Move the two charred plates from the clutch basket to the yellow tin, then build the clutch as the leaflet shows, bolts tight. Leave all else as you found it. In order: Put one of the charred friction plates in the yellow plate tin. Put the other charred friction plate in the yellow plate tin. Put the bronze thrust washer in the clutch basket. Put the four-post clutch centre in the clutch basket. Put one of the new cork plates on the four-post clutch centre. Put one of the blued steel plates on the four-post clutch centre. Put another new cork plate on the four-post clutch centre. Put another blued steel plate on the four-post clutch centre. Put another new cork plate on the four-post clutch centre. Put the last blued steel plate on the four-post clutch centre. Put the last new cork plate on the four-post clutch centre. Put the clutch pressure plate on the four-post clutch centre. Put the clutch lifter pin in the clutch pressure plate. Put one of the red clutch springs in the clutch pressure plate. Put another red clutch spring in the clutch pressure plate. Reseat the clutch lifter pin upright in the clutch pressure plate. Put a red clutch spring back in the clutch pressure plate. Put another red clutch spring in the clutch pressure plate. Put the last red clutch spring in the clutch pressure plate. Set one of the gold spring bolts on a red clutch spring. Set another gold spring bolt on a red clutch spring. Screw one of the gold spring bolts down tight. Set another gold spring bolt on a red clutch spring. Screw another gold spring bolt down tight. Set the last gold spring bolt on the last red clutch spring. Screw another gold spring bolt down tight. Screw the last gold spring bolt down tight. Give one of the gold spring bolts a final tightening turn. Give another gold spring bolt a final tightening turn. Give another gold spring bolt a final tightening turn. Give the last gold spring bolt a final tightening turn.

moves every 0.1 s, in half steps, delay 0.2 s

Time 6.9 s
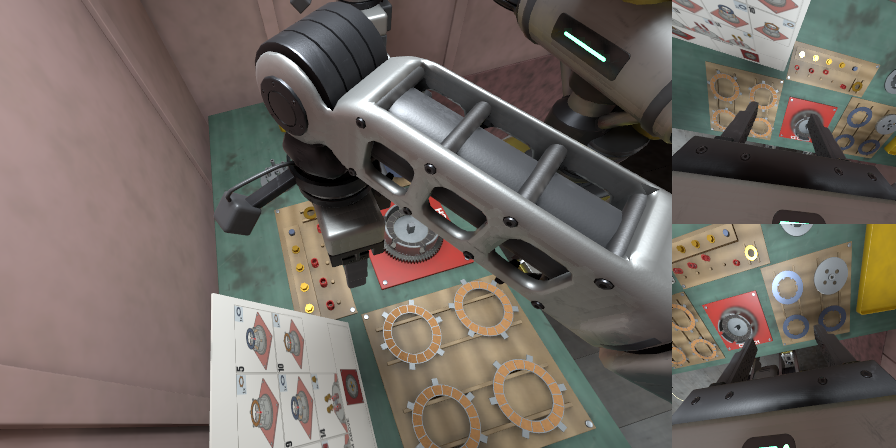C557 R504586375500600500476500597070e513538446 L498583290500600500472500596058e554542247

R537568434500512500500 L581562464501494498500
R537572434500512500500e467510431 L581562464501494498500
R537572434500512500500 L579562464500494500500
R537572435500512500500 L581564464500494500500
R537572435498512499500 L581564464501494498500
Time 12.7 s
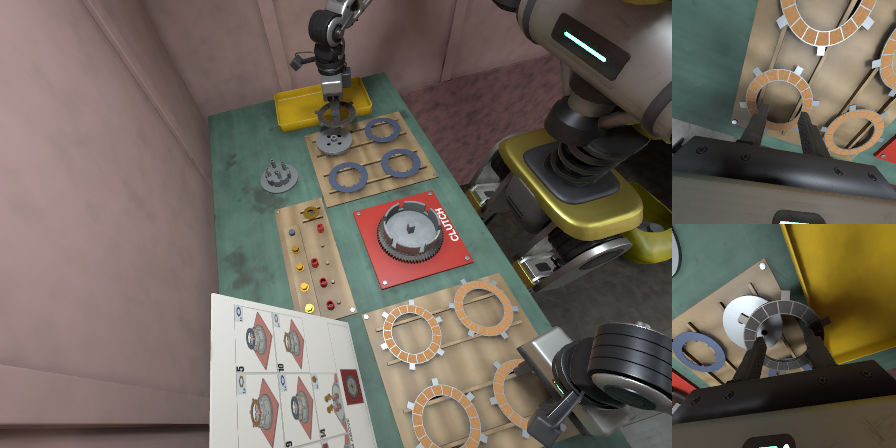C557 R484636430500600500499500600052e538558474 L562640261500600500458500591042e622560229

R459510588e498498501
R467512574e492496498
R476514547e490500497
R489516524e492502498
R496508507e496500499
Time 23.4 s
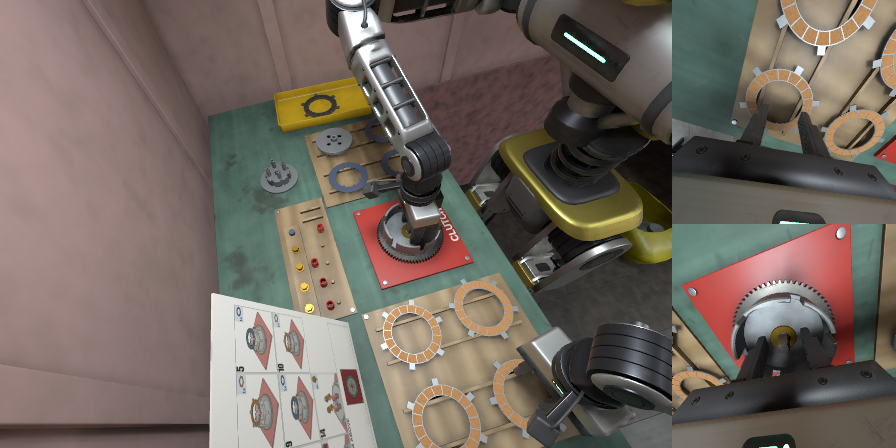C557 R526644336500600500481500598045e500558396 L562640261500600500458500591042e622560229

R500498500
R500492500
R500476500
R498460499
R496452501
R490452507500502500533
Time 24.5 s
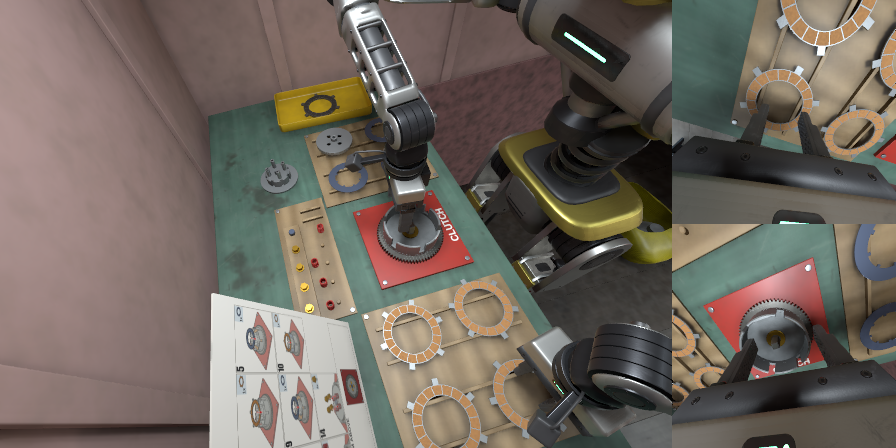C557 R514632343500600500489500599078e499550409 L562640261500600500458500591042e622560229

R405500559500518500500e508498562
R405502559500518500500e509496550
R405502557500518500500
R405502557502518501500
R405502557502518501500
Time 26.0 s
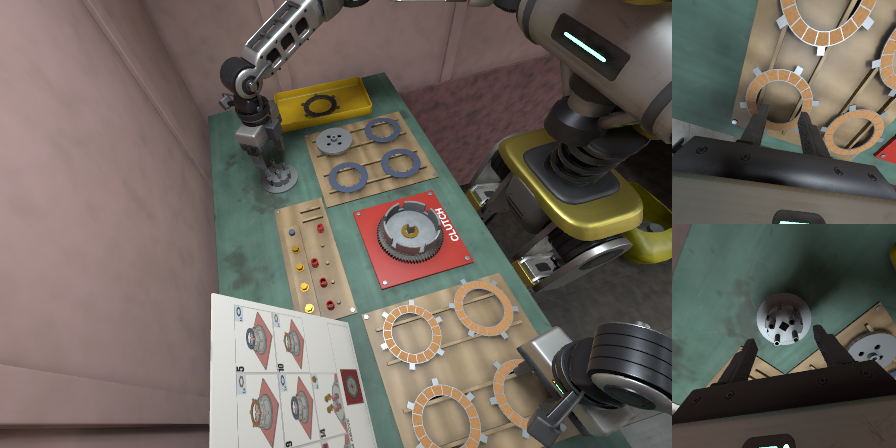C557 R447636385501600500533500594078e501559426 L562640261500600500458500591042e622560229

R500500500
hold
hold
R502512501
R504524501
R502534501
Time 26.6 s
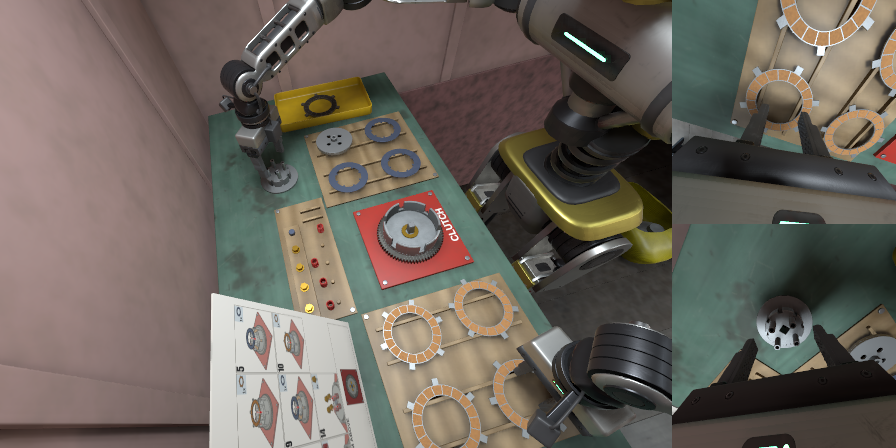C557 R447637385500600500533500594078e501559426 L562640261500600500458500591042e622560229

R500538500
R500536500
R501530498
R500520500
R500512500
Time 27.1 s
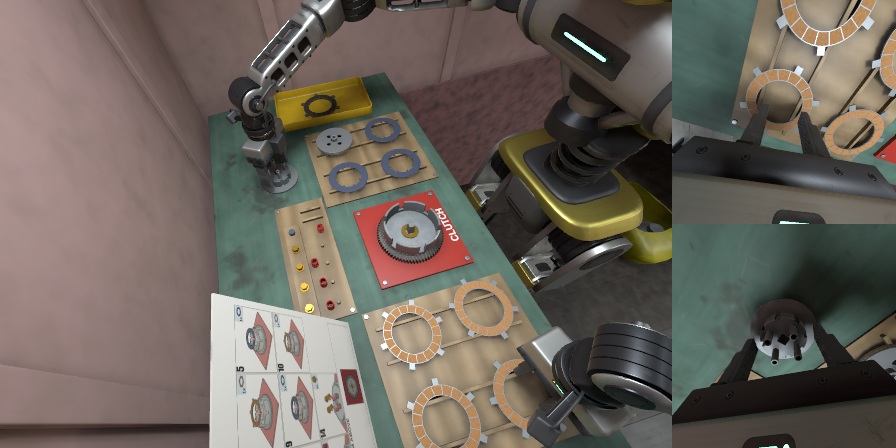C557 R447646385500600500533500594078e501565424 L562640261500600500458500591042e622560229

hold
hold
R500500500500500500471
hold
hold
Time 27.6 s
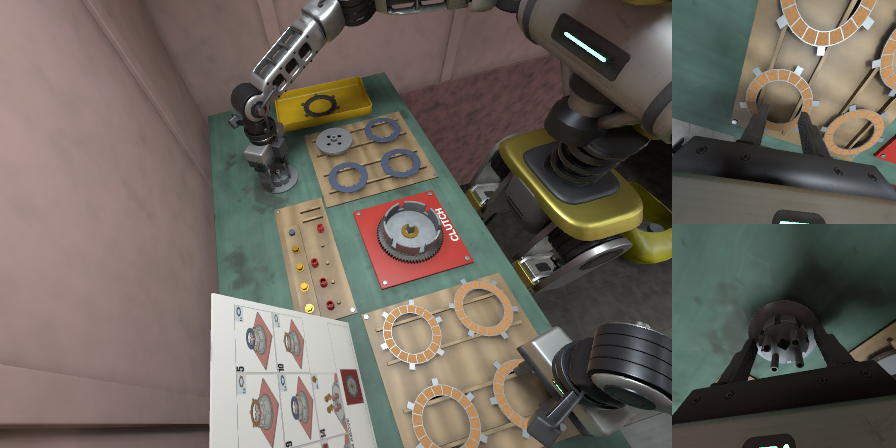C557 R447648385500600500533500594077e501565424 L562640261500600500458500591042e622560229

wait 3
R500496500
R505480497
R512462493e501468513
R537450477500502500500
R566448458500506500500
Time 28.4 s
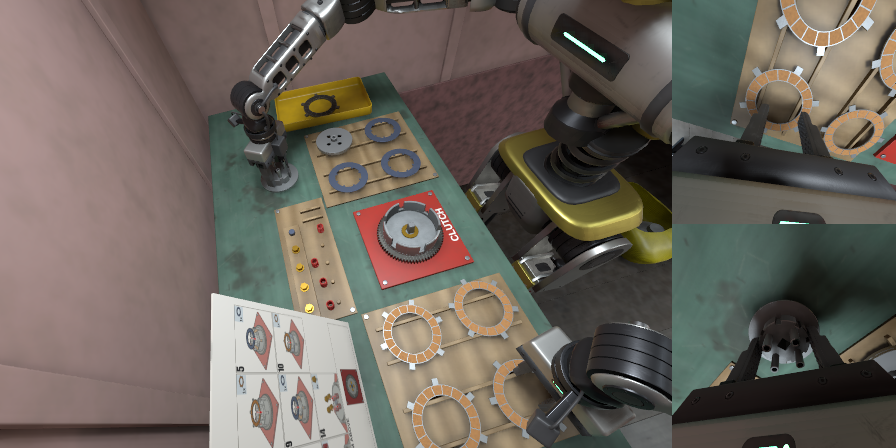C557 R448644384500600500533500594063e501562425 L562640261500600500458500591042e622560229

R583456448500506500500
R590466444500506500500
R593472443500506500500
R595476441501506498500
R595480441501506498500
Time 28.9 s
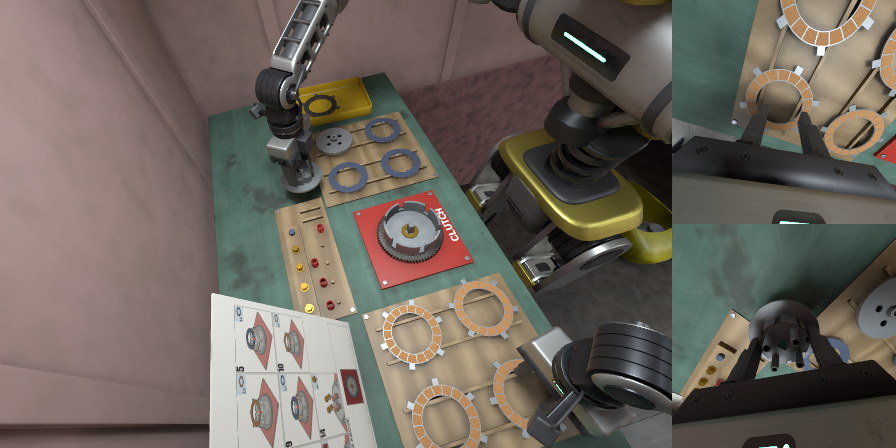C557 R473633369499600500538500592063e502552430 L562640261500600500458500591042e622560229

R595484441500506500500
R596486439500506500500e493480459
R596486439500506500500e493480452
R595488441501508498500e493488444
R595492441499508498500e494492438
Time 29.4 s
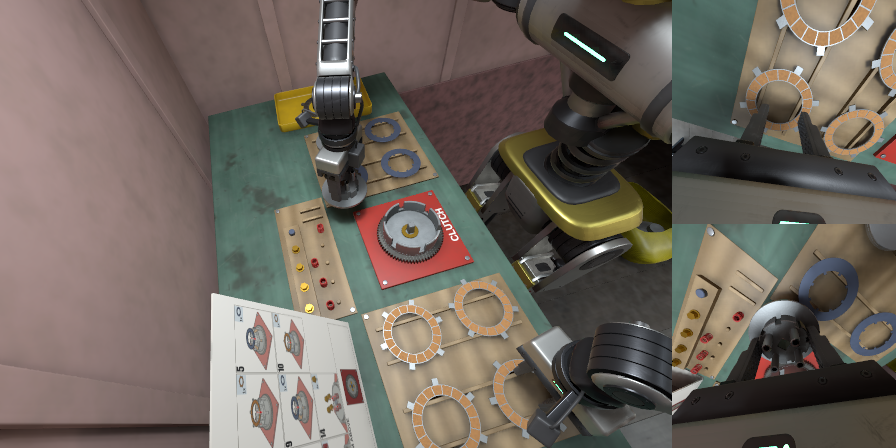C557 R499629353499600500544500590063e501547421 L562640261500600500458500591042e622560229

R595494441498506499500
R593494443500506500500
R580498452500506500500
R560504463
R535512479
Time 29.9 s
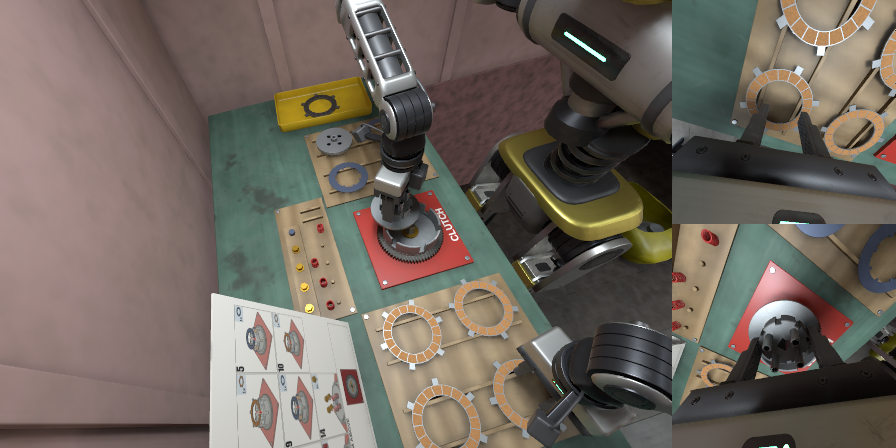C557 R521628339500600501549500587063e500546402 L562640261500600500458500591042e622560229

R512518493
R500512500
hold
R500498500
hold
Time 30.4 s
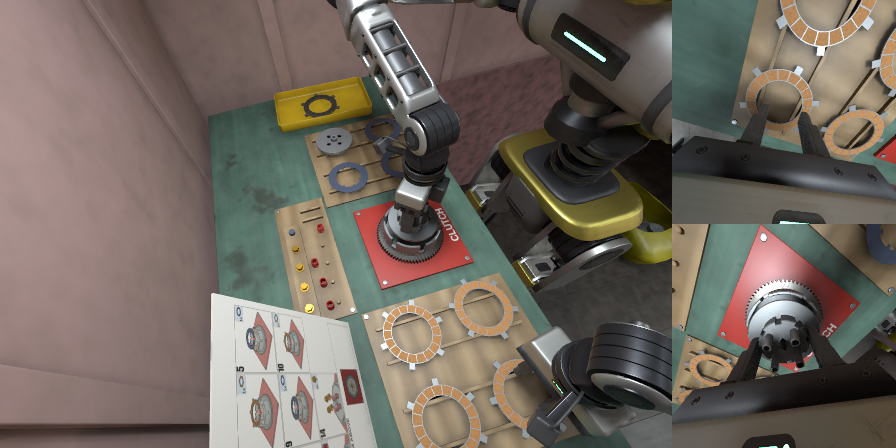C557 R526631336500600500549500587063e500548398 L562640261500600500458500591042e622560229

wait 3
R500506500
R500514500
R500516500
R500514500
R500510500
R500506500
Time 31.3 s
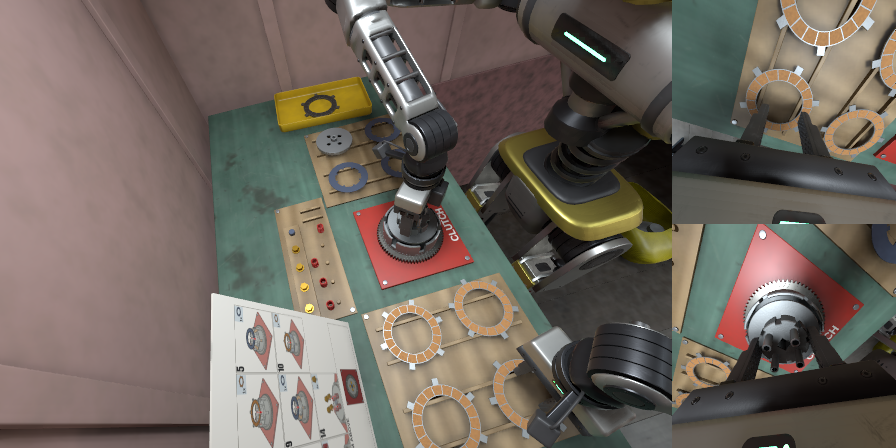C557 R526635336500600500549500587063e500550397 L562640261500600500458500591042e622560229

R500506500
R500506500
hold
hold
hold
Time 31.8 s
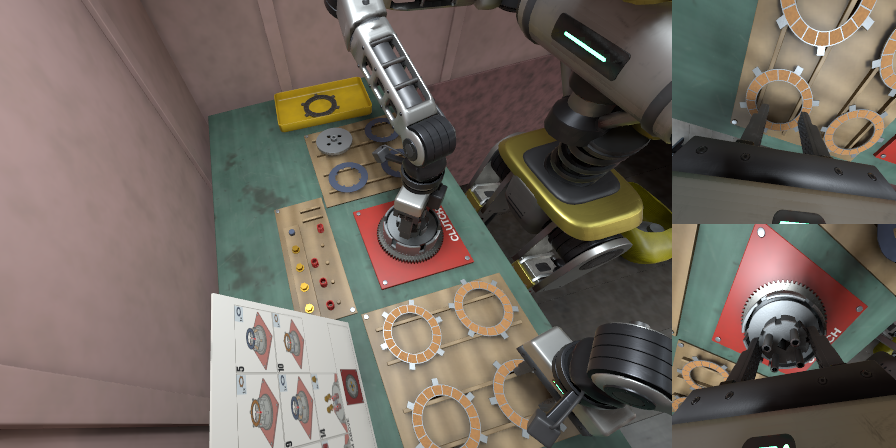C557 R526636336500600500549500587063e500551397 L562640261500600500458500591042e622560229

R500508500 L502508494
R500518500 L503518490500502500500
R500520500 L505528491
R500516500500502500510 L504532495
R500508500500500500509 L501524498
R500502500500500500500 L500514500
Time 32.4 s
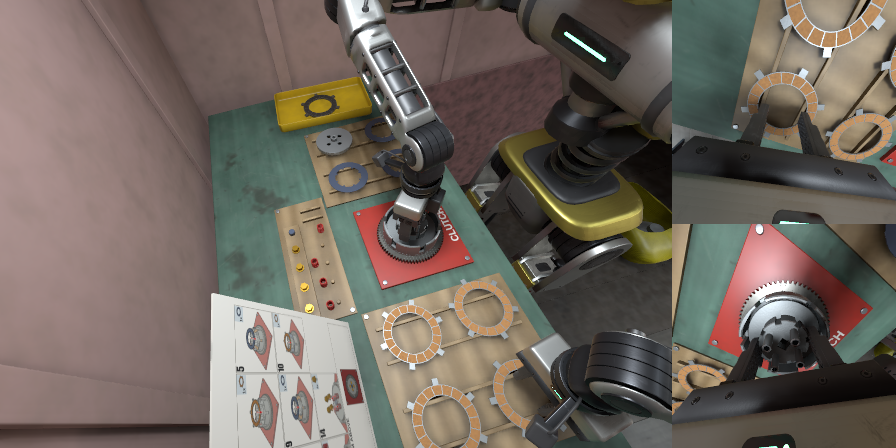C557 R525640336500600500549500587063e500554396 L563645259500600500458500591042e621561228

R500498500
R500492500 L500502500500500500513
R500478500
R500464500e503470503
R499446502e504460507 L500500500
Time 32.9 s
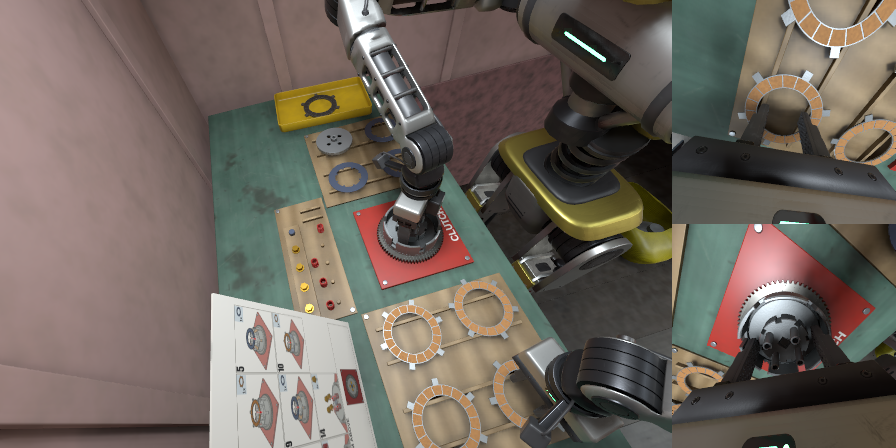C557 R526639336500600500549500587072e500553396 L563647259500600500458500591054e620561228

R497436503500498500538 L499498502502500501505
R484444519500494500500 L495490511500498500500
R471464538501490498500 L487478525500494500500
R455486558501486498500 L476468547500488500500
R444502574500482500500 L467466568500484500500
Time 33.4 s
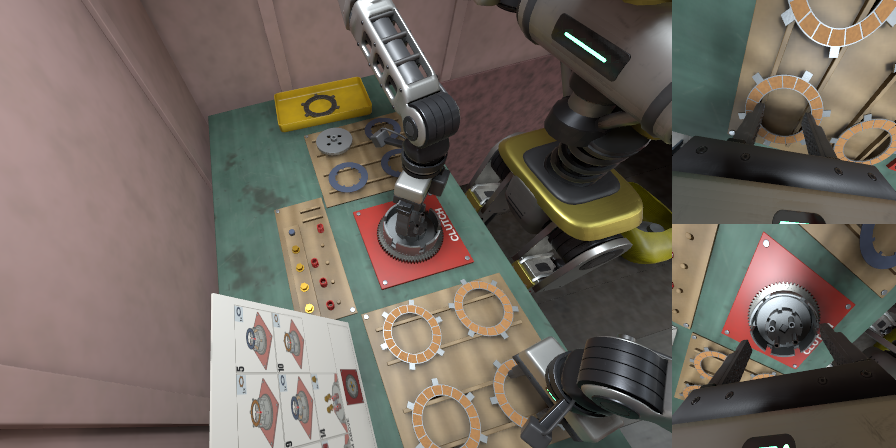C557 R523625339500600500547500588110e501544404 L562646261500600500457500590053e618561228

R441516579500480500500 L461466582500482500500e405506490
R441524577500482500500 L459466586500480500500e393506497
R441530577502482501500 L458468586500480500500e384506507
R442532575502480501500 L458472590500478500500
R442536573500480500500 L456472590500478500500
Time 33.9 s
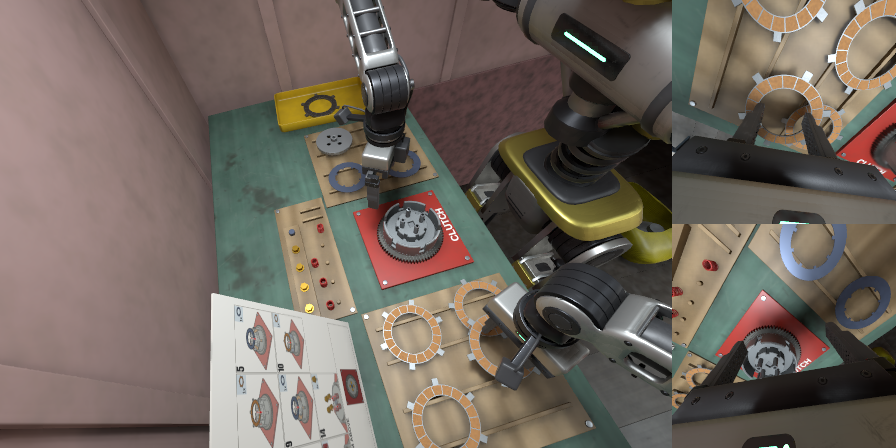C557 R508628359500600500531500595110e503546428 L553637281500600500443500582053e593564227

R445538572500482500500 L456474590502478501500
R454534562500486500500e517512542 L456476590502478501500
R466530547500488500500 L456478590500480500500
R480526526 L456480590500480500500e400498570
R491522510 L456482592502478501500e410494577
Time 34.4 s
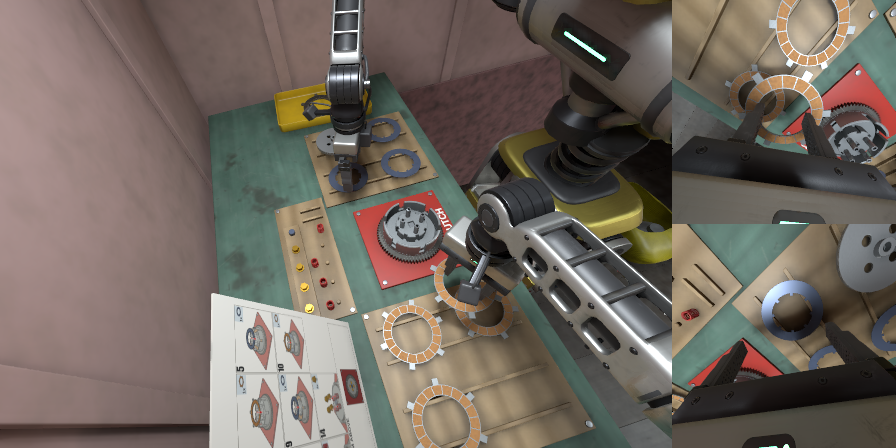C557 R493638378501600500515500599110e507551441 L539629308500600499427500568053e561566240

L456484592502478501500e422500578
R500502500 L459490588502480501500
L464500577500482500500
L471510560500486500500
L482516534501492502500
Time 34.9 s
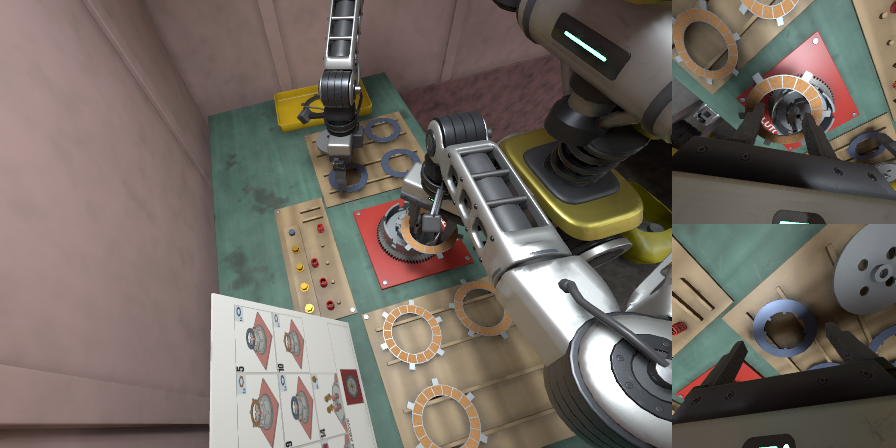C557 R492641380500600500514500599110e507552441 L528626332501600500415501552053e541566261

L494518513
L499512502
L500504500500500500500
hold
hold
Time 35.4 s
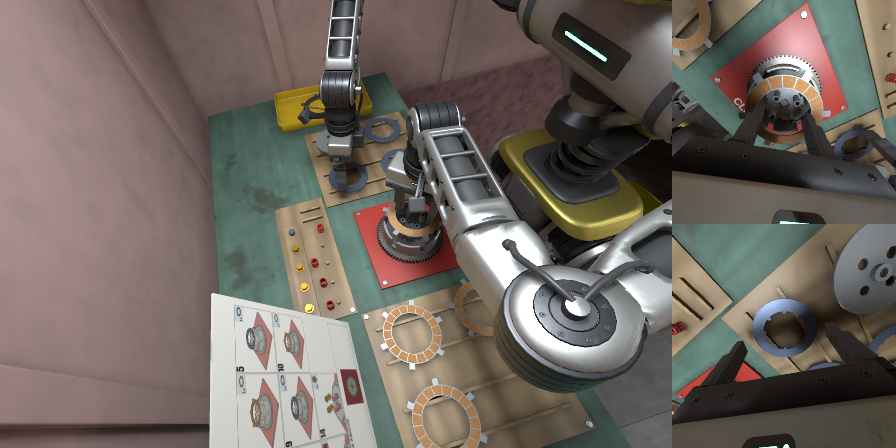C557 R492641380500600500514500599110e507552441 L526629336500600500413500549053e538568266

hold
L500510500500502500500
L500520500
L500526500
R500502500 L500528500
R499514502 L500526500
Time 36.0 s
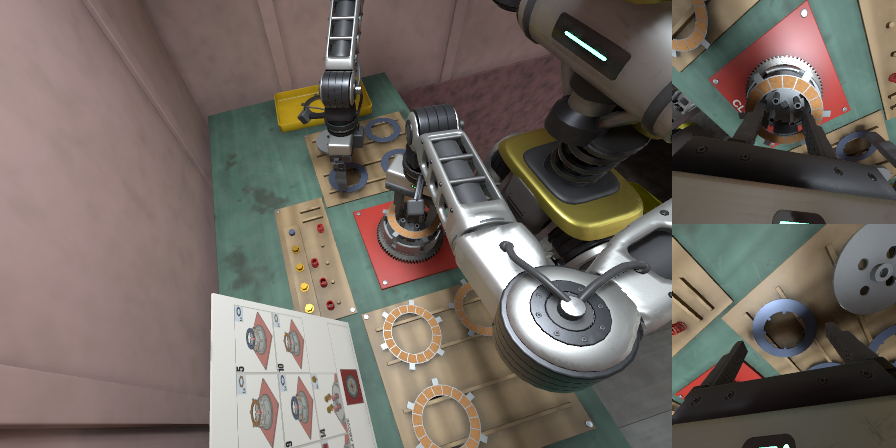C557 R492641380500600500514500599110e507552441 L526632336500600500413500550053e538570266

R499526502 L500518500
R499526502 L499510502
R500522500499502502500 L500504500500500500493
R500516500
R500510500500500500500
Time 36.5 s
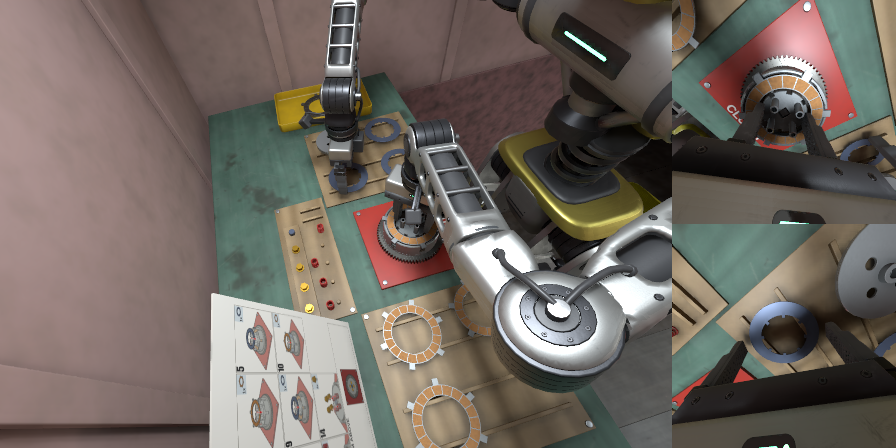C557 R492646380500600500514500599110e506555440 L526637336500600500413500550049e539573266

hold
R500502500500500500470 L500496500
L502480501
L500464500
L499456496
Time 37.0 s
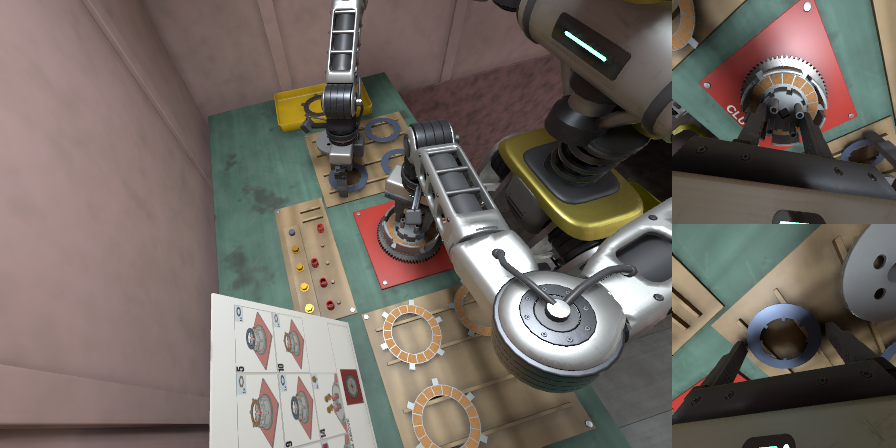C557 R492648380500600500514500599097e506556440 L526637336500600500413500550046e539572266

R501496498 L500456485500502500496
R507484491 L501468459
R517468478500502500500 L503482430500502500500
R531454457500506500500 L504496410500504500500
R546446438500508500500 L504504402500504500500
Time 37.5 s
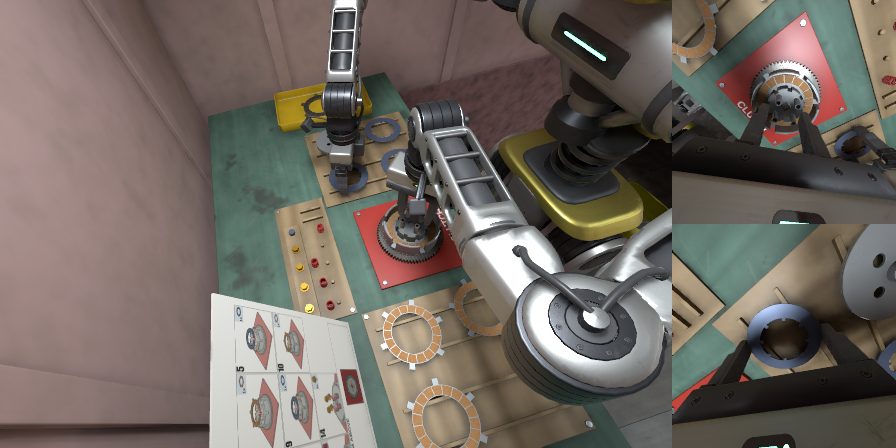C557 R493646379500600500515500599097e506554440 L526626330500600500414500551042e543566258

R556444426500508500500 L504508397500504500500
R559448421500508500500 L504512395501506498500
R560452419500508500500e483474420 L504516395
R562456418501508498500e486472415 L504516397498504499500
R563464416501510498500e490480410 L504516397498504501500
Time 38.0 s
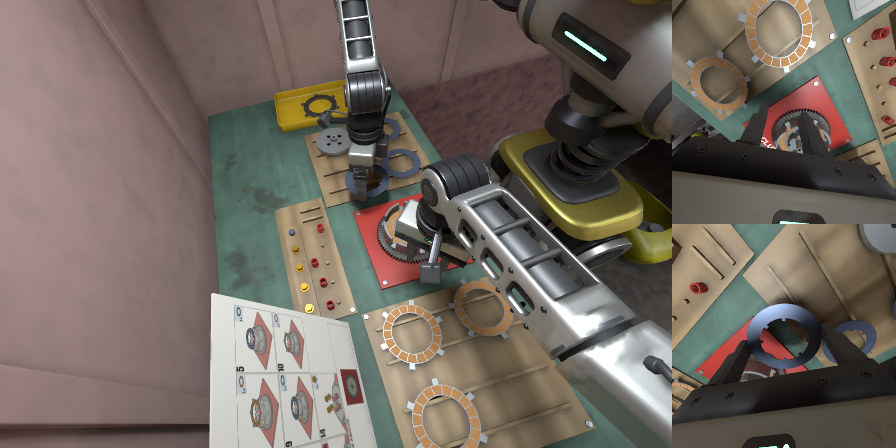C557 R508630358499600500523500597097e502547424 L527629300500600501416500555042e564565238

R562474418500510500500e494490409 L504518397500504500500
R555494428498508499500e500498417 L503520399500504500500
R543512443498506499500 L505522400498504499500
R524522467 L503522399498504499500
R510526488 L503524401500504500500
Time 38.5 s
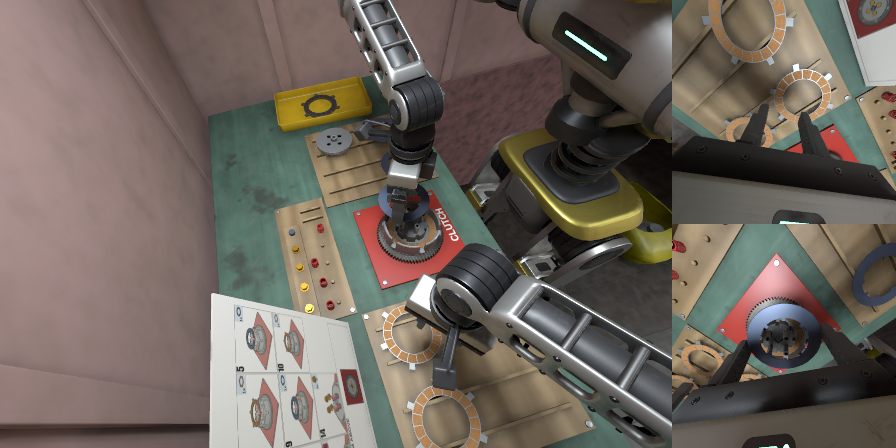C557 R523626339500600500530500595097e501545401 L528633275500600501418500557042e585564229

R501518498 L503522416500504500500e540494492
L502520434500504500500e524496496
L501520461e513498497
R500500500 L502520484
L499510496
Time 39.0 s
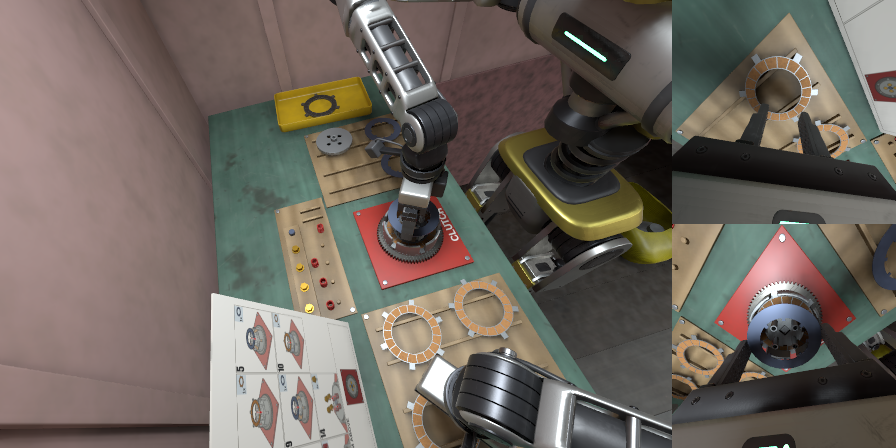C557 R525630336500600500531500595097e500547399 L529639252500600501420500560042e594564227

hold
hold
hold
hold
R500510500500502500500 L501512496
R502520501 L500524494
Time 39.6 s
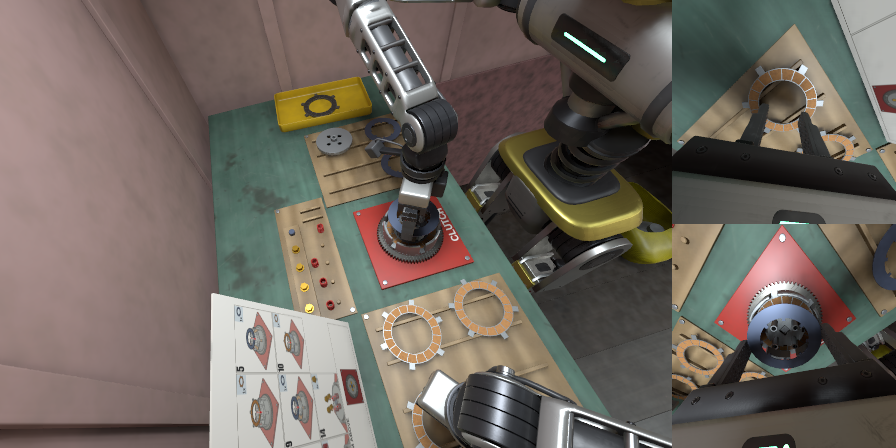C557 R525630336500600500531500595097e500547399 L529641251500600501420500560042e593564227

R502522501500502500500 L500526494498502499500
R500518500 L499522498
R500516500 L500516500
R500514500 L500510500
R500510500
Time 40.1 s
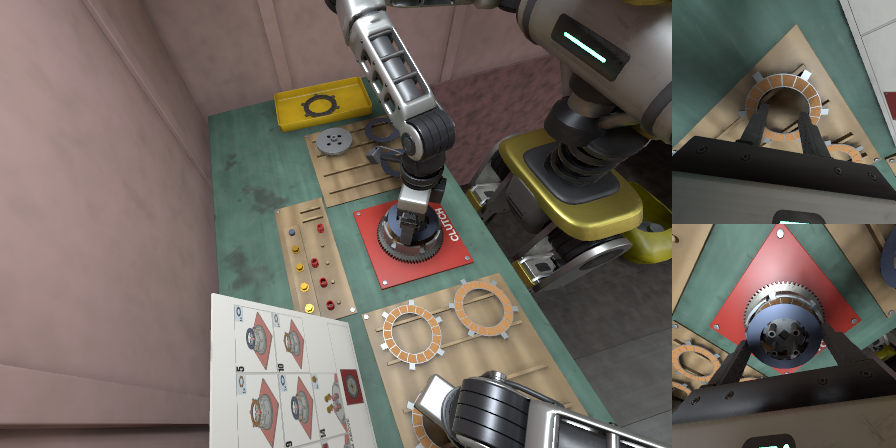C557 R525635337500600500532500595097e500550398 L529647250501600500421501561042e592566228

R500506500500500500513 L500502500500500500512
hold
hold
hold
L500502500
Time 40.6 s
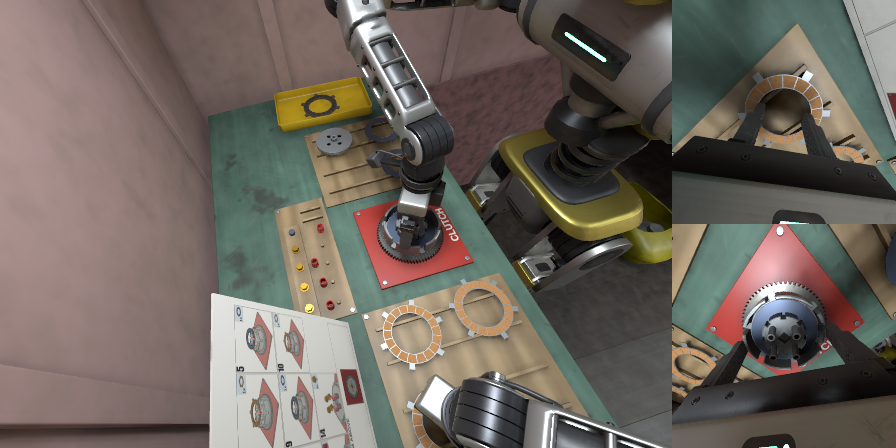C557 R525636337500600500532500595110e500551397 L529647250500600500421500561052e592566228

L500500500
R500496500 L499498502500500500506
R500480500 L501490513
R499464502 L499478527499498502500
R501454513500498500500 L498468553500496500500
R501454527500496500500 L496464576500496500500
R499470556500494500500 L496466590500496500500
